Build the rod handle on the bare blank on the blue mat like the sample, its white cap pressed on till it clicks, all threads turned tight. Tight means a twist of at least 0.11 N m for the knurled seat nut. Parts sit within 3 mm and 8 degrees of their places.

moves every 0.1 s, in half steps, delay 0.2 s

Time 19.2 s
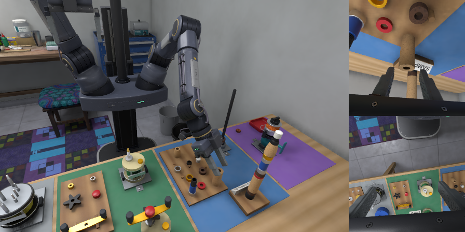C534 R431538408500600500593500536110e371494459 L551624360551576460562500578044e513531443

L498528502
L498516502
hold
hold
L496500500500500500460
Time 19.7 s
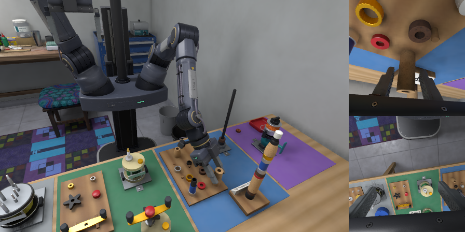C534 R431538408500600500593500536110e371494459 L551634360551576460562500578044e512536440

L496500500500500500460
L496500500500500500460
L498500502500500500465
hold
hold
hold
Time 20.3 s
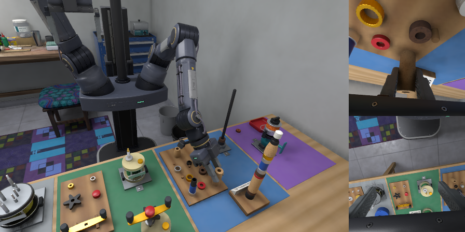C534 R431538408500600500593500536110e371494459 L551634360550577460562500578028e512536440

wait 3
L498478500
L498452502e521474523
L501430510e524458535
L503422520e524450543
L510410531500498500500e523442555
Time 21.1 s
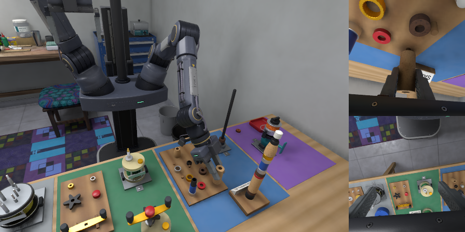C534 R431538408500600500593500536110e371494459 L551629360550576460562500578028e513533442

L512404541500496500500e524438563
L515400547500496500500
L515402547500496500500
L515404547500496500500
L517402547
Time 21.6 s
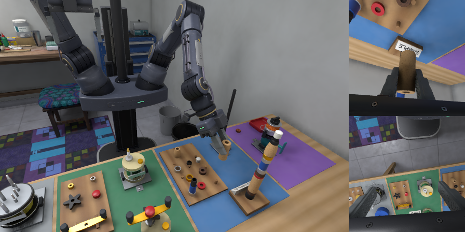C534 R431537408500600500593500536110e371493459 L554606368551576461561500579028e516517456

L515402547502496500500
L515402547
L515404553500496500500
L516412561500494500500
L516422575
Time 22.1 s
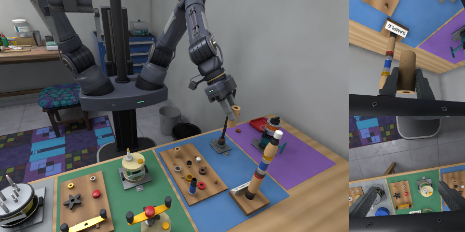C534 R431538408500600500593500536110e371493459 L558580381552577462559500581028e518505474

L517438583500496498500
L515458587500496498500
L511474584500496500500
L506490562
L502498540502498500500
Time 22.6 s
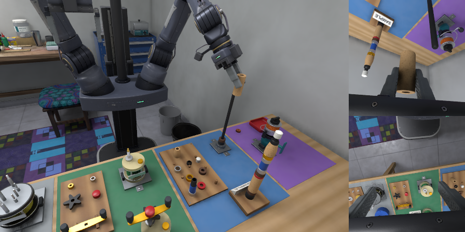C534 R431538408500600500593500536110e371493459 L563561400554576464556500583028e517497495

L501502522
L499502512500498500500
L498500506
hold
hold
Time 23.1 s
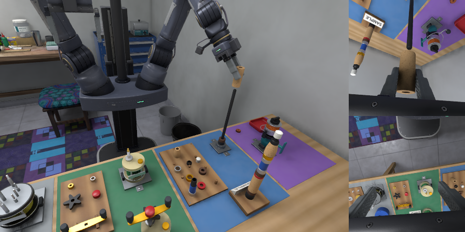C534 R431538408500600500593500536110e371493459 L565560410554576465554500584028e516495504

hold
hold
L494502500
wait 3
L496512502
L496522502
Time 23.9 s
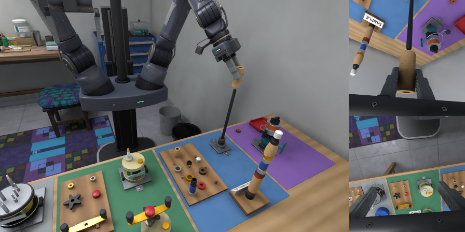C534 R431538408500600500593500536110e371493459 L565560410554576465554500584028e516495504

L498526502
L498526500
L496538500
L496554500
L496570502
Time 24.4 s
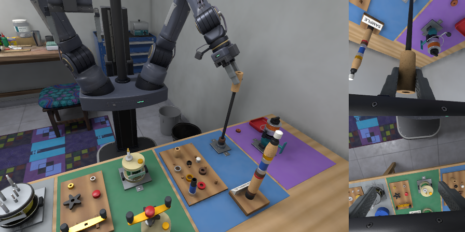C534 R431538408500600500593500536110e371493459 L565566410554576465554500584028e517495503

L496580502
L496586502
L496586502
L496586502e520520457
L496584500
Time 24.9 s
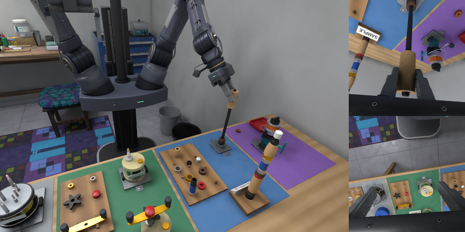C534 R431538408500600500593500536110e371493459 L565585410554576465554500584028e518497496

L496584502
L496584502
L496582500
L498584500
L498572500
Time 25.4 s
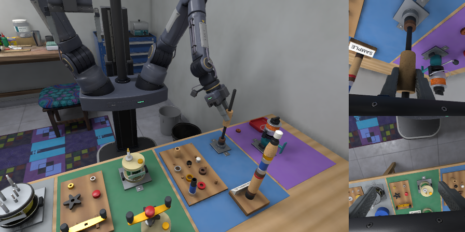C534 R431538408500600500593500536110e371494459 L565607410554576465554500584028e521502483

L498558502
L496540502
L498524500500500500513
L498510500
L498502500
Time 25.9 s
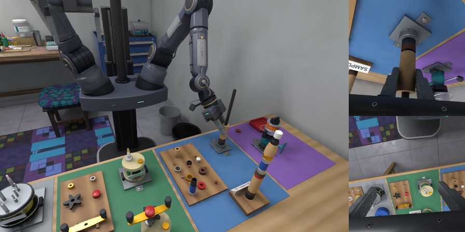C534 R431538408500600500593500536110e371494459 L565622410554576465554500584028e525510471

hold
hold
hold
hold
hold
hold
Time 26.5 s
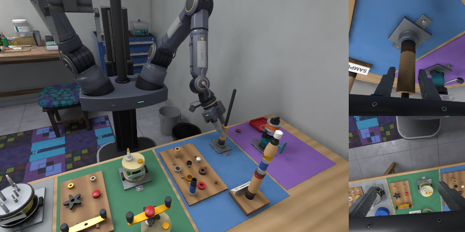C534 R431538408500600500593500536110e371494459 L565623410554577465554500584041e525511470

hold
hold
L498498500
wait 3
L481496513
L461492522500500498494
L447478521500506498500
L442464509500512500500
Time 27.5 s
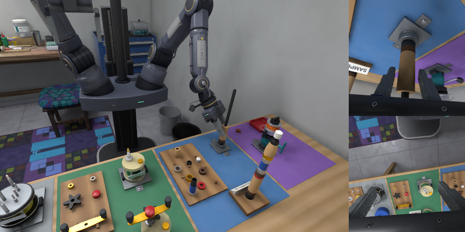C534 R431538408500600500593500536110e371494459 L564623411554577465554500584041e525510471

L443442489500522500500
L444426469500530500500
L444414459500534500500
L445414457500534500500
L449424453500536500500
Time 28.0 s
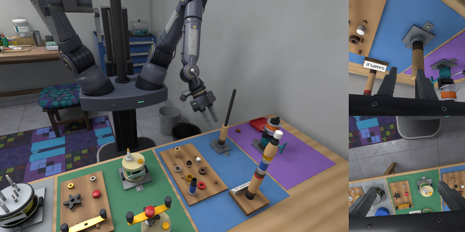C534 R431538408500600500593500536110e371494459 L552613412550576459563500577035e520503481

L453440449500538500500
L459464444500538500500
L465484440500538500500
L474512437500538500500
L482532433500538498500
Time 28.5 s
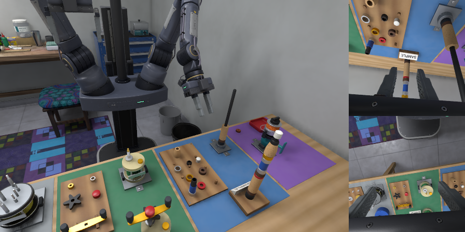C534 R431538408500600500593500536110e371494459 L538594398533576444586500551035e517498490

L490556430500536498500
L494570428500536500500
L496578430500536500500
L498580432500534500500
L498582432500534500500
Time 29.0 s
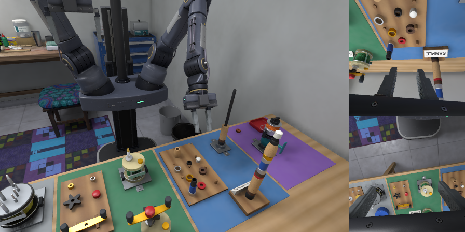C534 R431538408500600500593500536110e371494459 L535603380513577437598500520035e526508477

L500582432500534500500
L500572438498532500500
L499562448498528500500
L498546464500520498500
L497532476500512498500
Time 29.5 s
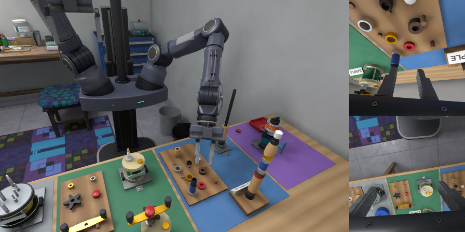C534 R431538408500600500593500536110e371494459 L535623362493577436599500489035e547537465

L495516486498508500500
L498510494
L496504498500502500500
hold
hold
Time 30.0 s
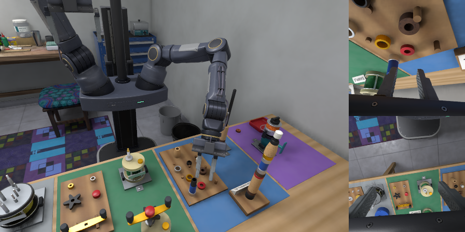C534 R431538408500600500593500536110e371494459 L536631356486576437598500478035e551552462

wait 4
L496502502
hold
hold
L496500502
hold
L496508502
L496524502
L496536500
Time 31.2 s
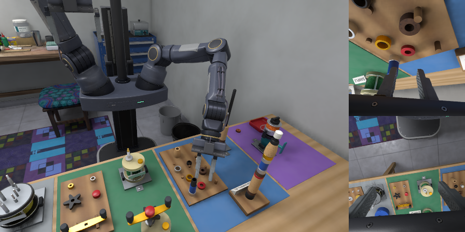C534 R431538408500600500593500536110e371494459 L535631356486577437597500478035e551552462

L496540500
L496534500
L496528502
L496518502
L496508502
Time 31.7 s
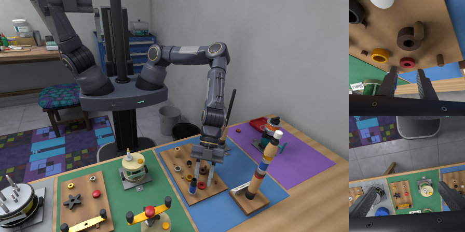C534 R431538408500600500593500536110e371494459 L535638355486577437597500478035e551556460

hold
hold
L496500502500500500465
hold
hold
hold
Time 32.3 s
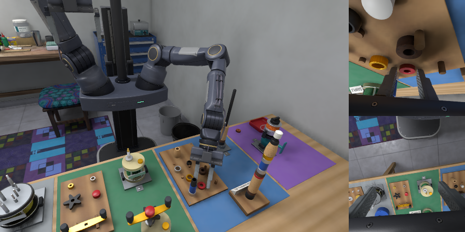C534 R431538408500600500593500536110e371494459 L535641356486576437597500478035e551558460

hold
hold
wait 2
L496478500
L498452502500498500500e511484519
L503428510500492500500e508456528
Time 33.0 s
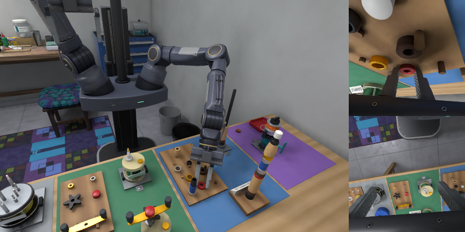C534 R431538408500600500593500536110e371494459 L535641356486577437597500478027e551558460

L509420520500484498500e500434530
L516412529500474498500e484408535
L522406539500466500500e470392540
L527404545500462500500e462394544
L527406545500462500500e461406546
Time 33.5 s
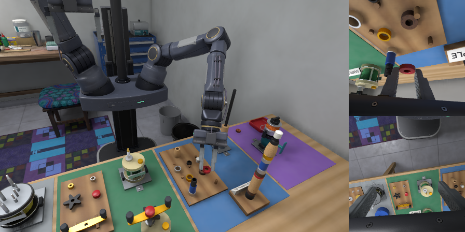C534 R431538408500600500593500536110e371494459 L538621360495576436600499492027e549541464

L527406545500462500500
L527404545502460500500
L527406547502460500500
L527406547500460500500
L527410551500460500500
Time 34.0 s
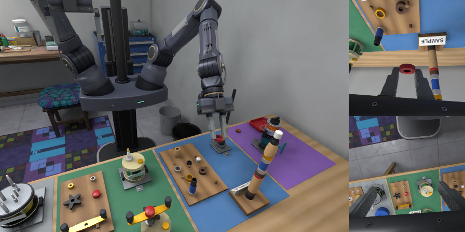C534 R431538408500600500593500536110e371494459 L546595372518576438596500527027e535515475

L527418553500462500500
L530428560500462500500
L532438568500460500500
L532454576502460500500
L531466580502462500500
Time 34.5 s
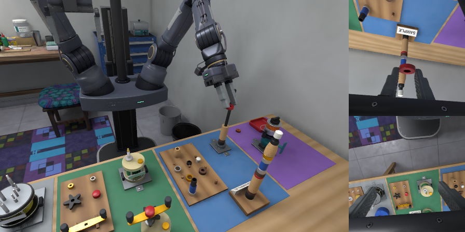C534 R431538408500600500593500536110e371494459 L555573386538576447581500559027e526503488

L531480582500466500500
L526490577500470500500
L520498561500476500500
L510500541500484500500
L505502522502492500500
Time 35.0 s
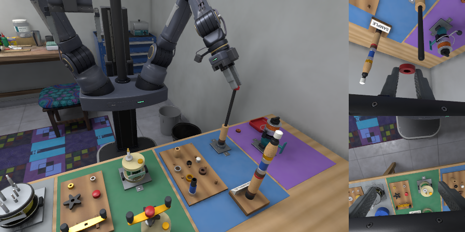C534 R431538408500600500593500536110e371494459 L563567406552576462559500581027e520498501

L503502512502496500500
hold
hold
hold
L496512500
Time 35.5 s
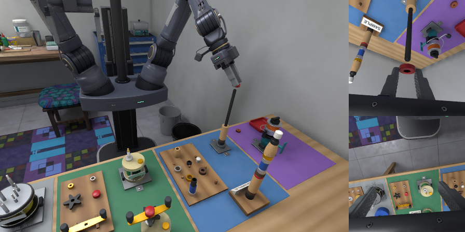C534 R431538408500600500593500536110e371494459 L565567411554577465554500584027e519497503

L496522500
L496526500
L496526500
L496538500
L496554500
L496570500e521512477
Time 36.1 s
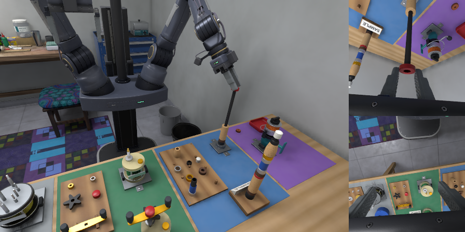C534 R431538408500600500593500536110e371494459 L565571410554577465555500584027e520497502

L496580500
L498584502
L496584502
L496584502
L496584502
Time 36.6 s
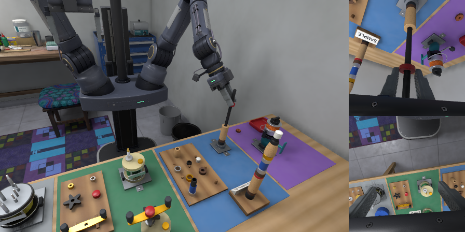C534 R431538408500600500593500536110e371493459 L565589410554577465554500584027e524500494

L496574500
L498560500
L498542502
L496526502500498498514
L496512500
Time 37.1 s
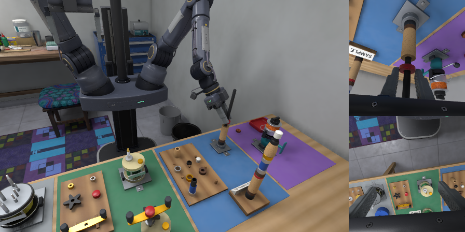C534 R431538408500600500593500536110e371493459 L565609410554577465555500584027e527506483

L498504500500500500500
hold
hold
hold
L496498500
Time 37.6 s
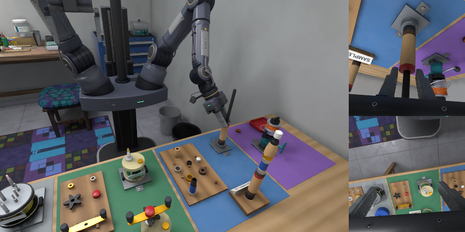C534 R431538408500600500593500536110e371493459 L565612410554577465554500584038e528507480

hold
hold
hold
L479496513
L461492522
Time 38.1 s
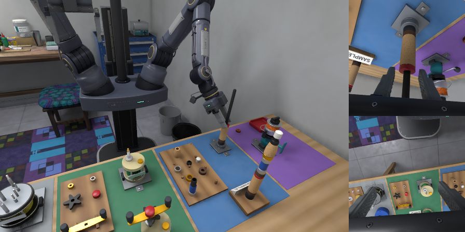C534 R431538408500600500593500536110e371494459 L565612410554577465554500584041e528507480

L447478517500506500500
L446466501500514500500
L449444477500524500500
L453428455500532500500
L455420441500536500500
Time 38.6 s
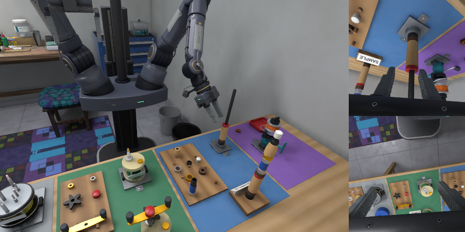C534 R431538408500600500593500536110e371493459 L555607413552577462560500580041e525503485

L456426438500538500500
L461446440500538500500
L465470444500536498500
L469496448500538498500
L475518449498538500500
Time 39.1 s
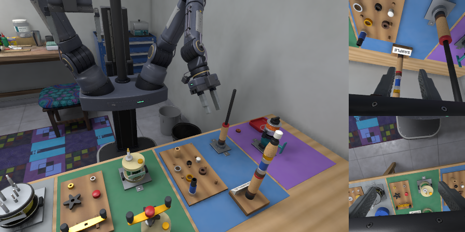C534 R431538408500600500593500536110e371493459 L544589398537577447582500557041e522500492

L483544455498538500500
L485566455500538500500
L487584457500538500500
L490596459500538500500
L492600460500536500500e580588459
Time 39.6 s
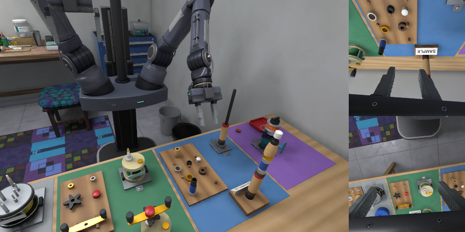C534 R431538408500600500593500536110e371493459 L540596386519577439596500529041e528506484

L492600462500536500500e592608471
L494592466498534500500e593616485
L494580470498530500500e582616495
L495558478500522498500e562596502
L493538488500514498500e545572507
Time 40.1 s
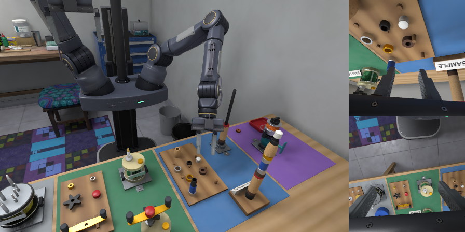C534 R431538408500600500593500536110e371494459 L539623374496577436600500494041e545527473

L494520494
L494512498500504500500
L494506498
hold
hold
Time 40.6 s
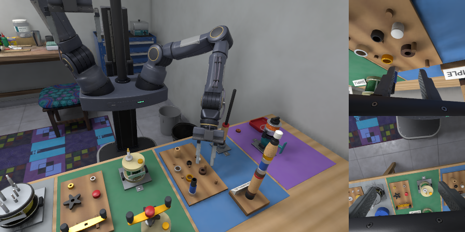C534 R431538408500600500593500536110e371494459 L538631371490577436599500485041e553541472

hold
L494516502
L494532502
L494542502
L494538502
L494530502
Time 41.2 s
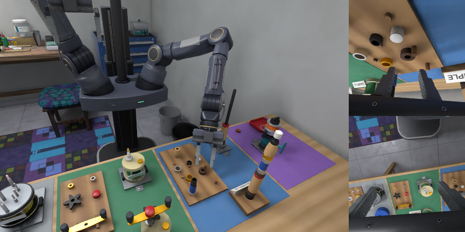C534 R431538408500600500593500536110e371494459 L538633371490577436599500485041e554543471

L494524502
L494516502
hold
hold
L496502502500500500460
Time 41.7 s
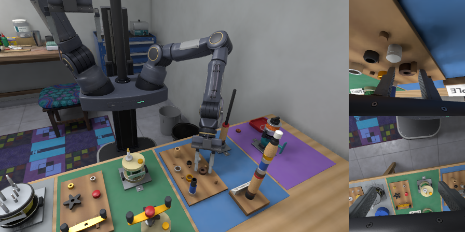C534 R431538408500600500593500536110e371494459 L538641371490577436599500484041e553546467

hold
hold
hold
hold
hold
